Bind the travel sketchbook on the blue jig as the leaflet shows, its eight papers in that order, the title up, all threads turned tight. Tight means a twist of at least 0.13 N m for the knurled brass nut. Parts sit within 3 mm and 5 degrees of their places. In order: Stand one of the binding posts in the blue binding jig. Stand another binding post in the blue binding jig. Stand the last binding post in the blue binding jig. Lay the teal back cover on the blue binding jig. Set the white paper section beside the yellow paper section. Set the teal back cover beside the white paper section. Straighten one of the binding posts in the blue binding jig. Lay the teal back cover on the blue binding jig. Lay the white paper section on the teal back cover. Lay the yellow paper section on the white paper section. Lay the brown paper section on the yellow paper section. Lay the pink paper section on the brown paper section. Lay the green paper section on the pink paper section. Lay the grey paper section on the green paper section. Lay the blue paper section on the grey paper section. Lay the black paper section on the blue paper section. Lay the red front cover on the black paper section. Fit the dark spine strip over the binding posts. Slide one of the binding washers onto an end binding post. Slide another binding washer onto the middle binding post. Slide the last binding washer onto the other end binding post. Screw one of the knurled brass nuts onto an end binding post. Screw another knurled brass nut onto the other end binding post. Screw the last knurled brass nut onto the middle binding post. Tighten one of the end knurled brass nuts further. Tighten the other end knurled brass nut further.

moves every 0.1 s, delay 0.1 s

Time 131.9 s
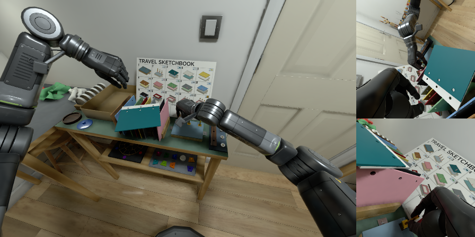C543 R503595355480593531454463581000t515538624i516556625m507544570r490540562l478539556e592581284 L447553354509591541402500521001t515465625i516442626m507456574r490459566l478461560e396555287 E504533

R500501500501499500500
R499503500502499500500
R500505500
R500504499502500500500
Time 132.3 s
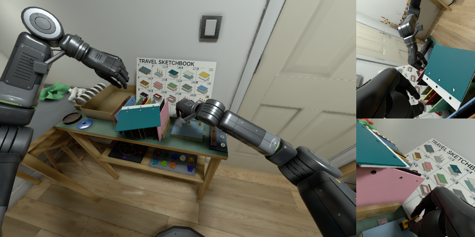C543 R503596355480593532453462580000t515538624i516556625m507544570r490540562l478539556e591582284 L447553354509591541402500521001t515465625i516442626m507456574r490459566l478461560e396555287 E504533

R502502499
R502500498t499501500i500497499l501501499
R502499497
R502499497499500500500
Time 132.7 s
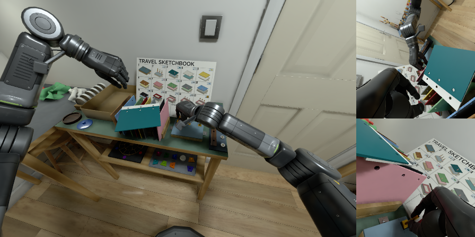C543 R503598355480592534453461579000t515538624i516556625m507544570r490540562l478539556e592583283 L447553353509591541402500521001t515465625i516442626m507456574r490459566l478461560e396555287 E504533

R502499497
R502499498498500499500
R501499499497500498500t500501500i500499500
R499499500495500497500t500499500i500501500
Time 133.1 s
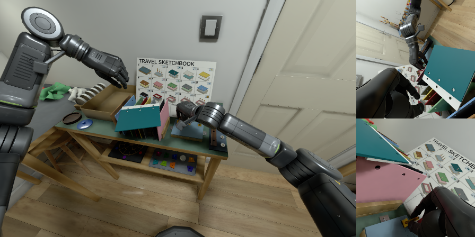C543 R503598354480593532453462580000t514537624i516556625m507544570r490540561l479540555e592583283 L447553354509591541402500521001t515465625i516442626m507456574r490459566l478461560e396555287 E504533

R498498502493500496500i500502500
R497498504492500495500t500498500i500502500e489483512
R497499505491500494500t500497500i499503500
R498499505492500494500t500494500i499506500m500500501r500500501l500500501
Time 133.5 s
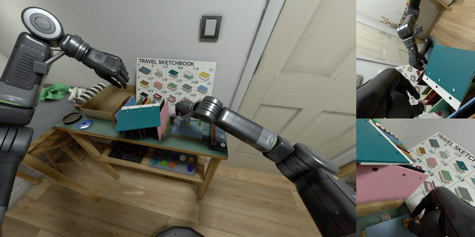C543 R502598355485596524451471583000t514536624i516557625m507544570r490540561l479540555e589579286 L447553354509591541402500521001t515465625i516442626m507456574r490459566l478461560e396555287 E504533

R498499502494500496500t501495500m500500502r500500502l500500502
R500498500t501496500m500500502
Ri500503500m500500502r500500502l500500502
Rm500500502r500500502
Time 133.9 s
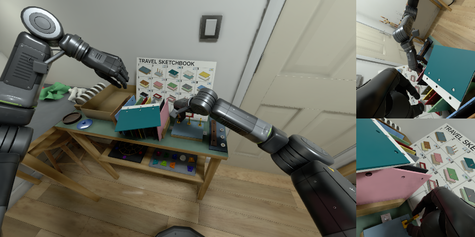C543 R502598356491598516450481585008t515530624i515562625m507544571r490540563l479540557e585575289 L447553353509591541402500521001t515465625i516442626m507456574r490459566l478461560e396555287 E504533

Rr500500502
R501494499m500500502r500500502l500499501
R501486499
R503478497
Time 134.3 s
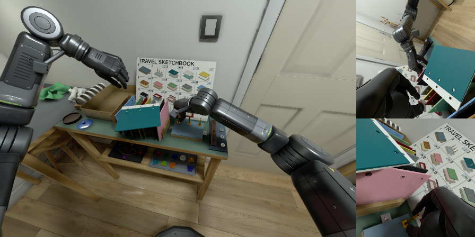C543 R502598356491598516450481585010t515530624i516564625m507544574r490540565l478540558e585574289 L447553353509591541402500521001t515465625i516442626m507456574r490459566l478461560e396555287 E504533

R506473492l501500501
R510474489
R512477487
R510485489
